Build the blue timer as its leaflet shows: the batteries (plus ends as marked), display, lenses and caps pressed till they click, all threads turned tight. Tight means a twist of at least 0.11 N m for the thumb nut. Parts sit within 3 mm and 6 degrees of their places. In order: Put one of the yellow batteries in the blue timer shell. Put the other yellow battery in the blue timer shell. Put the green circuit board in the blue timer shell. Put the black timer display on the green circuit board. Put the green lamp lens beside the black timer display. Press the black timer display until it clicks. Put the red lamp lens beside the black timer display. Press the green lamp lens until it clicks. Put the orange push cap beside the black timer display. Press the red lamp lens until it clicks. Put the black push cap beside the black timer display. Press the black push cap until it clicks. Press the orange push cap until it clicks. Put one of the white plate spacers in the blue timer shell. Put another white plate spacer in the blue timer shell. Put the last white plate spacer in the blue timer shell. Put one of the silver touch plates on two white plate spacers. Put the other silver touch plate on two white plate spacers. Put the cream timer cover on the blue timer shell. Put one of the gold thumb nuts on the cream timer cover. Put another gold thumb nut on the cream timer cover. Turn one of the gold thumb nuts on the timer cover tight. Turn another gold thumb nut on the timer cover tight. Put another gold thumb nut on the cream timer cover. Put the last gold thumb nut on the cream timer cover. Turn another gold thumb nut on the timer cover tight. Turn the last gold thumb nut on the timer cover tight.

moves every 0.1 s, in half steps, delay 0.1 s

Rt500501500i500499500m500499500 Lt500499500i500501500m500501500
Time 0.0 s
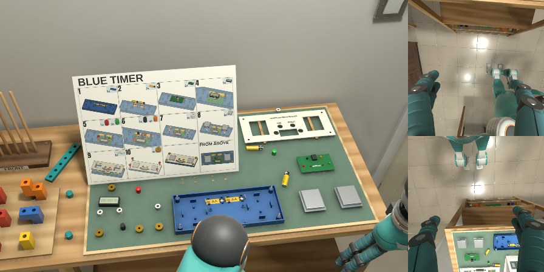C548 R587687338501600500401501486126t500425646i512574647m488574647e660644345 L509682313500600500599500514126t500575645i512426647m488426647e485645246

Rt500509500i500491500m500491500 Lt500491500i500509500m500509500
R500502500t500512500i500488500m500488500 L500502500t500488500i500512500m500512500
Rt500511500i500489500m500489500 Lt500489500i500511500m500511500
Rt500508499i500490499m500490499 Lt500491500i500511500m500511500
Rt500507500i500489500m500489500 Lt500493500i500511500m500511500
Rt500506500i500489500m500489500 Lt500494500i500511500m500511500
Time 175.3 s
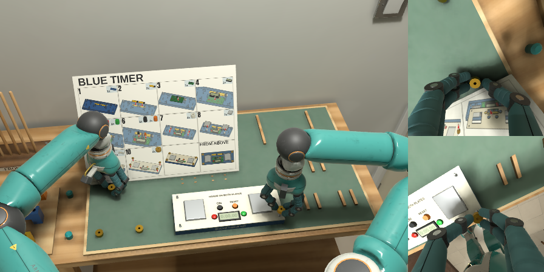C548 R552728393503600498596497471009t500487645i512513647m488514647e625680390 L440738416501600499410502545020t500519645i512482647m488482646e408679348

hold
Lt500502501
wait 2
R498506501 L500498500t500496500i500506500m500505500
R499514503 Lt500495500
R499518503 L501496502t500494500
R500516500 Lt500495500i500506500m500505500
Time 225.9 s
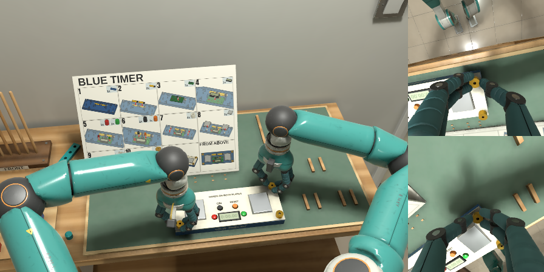C548 R549733415503600498589496455010t500486645i512514646m488514647e618686396 L488732385502600500401502513009t500514646i512489647m488487647e420665354

R501500502500526500500t500508497i500495499m500492497 L498502501500522500500t500490496i500507497m500509497
R501500502500550500500i500495498m500492496 L498500501500548500500
R501500502502580499500t500509496 L499500503500578500500t500490496
R504500503502604499500 L499502503500600500500
R504500503500614500500e506490495 L501502502500610500500
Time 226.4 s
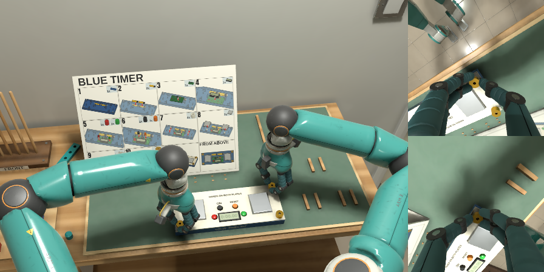C548 R549734415503600497558496419010t500487645i512513646m488514646e619686395 L488732385501600499417502555009t500514646i512489647m488487647e420668354

R504500500500616500500t500510496i500494498m500491496 L501500502500612500500t500490496i500508497m500510496
R504500500500616500500t500511496i500493498m500489496 L501500502500612500500t500488495i500509497
R504500498500616500500t500512495i500491497 L501500502502612499500t500487494i500510496m500512495e505512506
R504500498500616500500e509488491 L503500501502612499500t500488495i500508497m500510496
R504500498500616500500m500489496 L503500501501612502500t500487494i500509496m500511495
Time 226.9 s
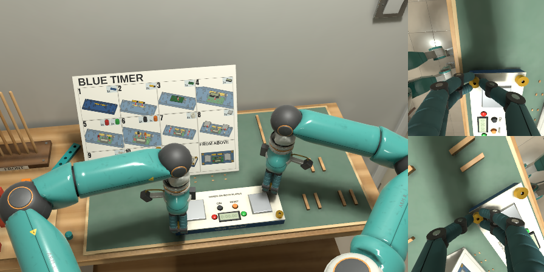C548 R550734415500600497454497411009t500487645i512513646m488513646e621684394 L489732385499600498507502600008t500513645i512489647m488487647e420673357

R503500496500616500500i500492497 L503500501500612500500t500488495i500508497m500510496
R501500497500614500500 L502500499500612500500
R500500496500614500500 L502500499502614499500t500490496i500507497m500509497
R500500496500616500500e506490495 L502500499500614500500t500489495m500510496e500508504
R498500496500616500500 L501500497500612500500t500488495i500508497
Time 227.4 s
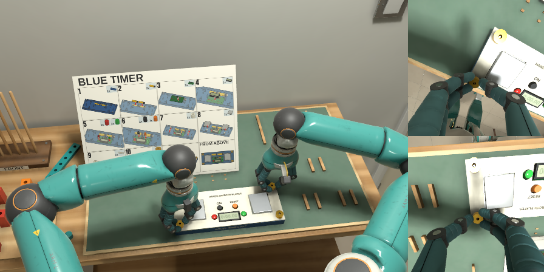C548 R551734414498600500400498499009t500487645i512513646m488513646e623683392 L489732385497600499591503542008t500513645i512489647m488487647e421677358

R498500496500616500500 L501500497500612500500m500511496
R496500497500616500500 L501500497500612500500
R497500499500616500500e496492502 L501500497500612500500t500486494i500510496e496508500
R496500500500616500500 L500500496500612500500
R496500500500616500500 L498500496500612500500m500512495
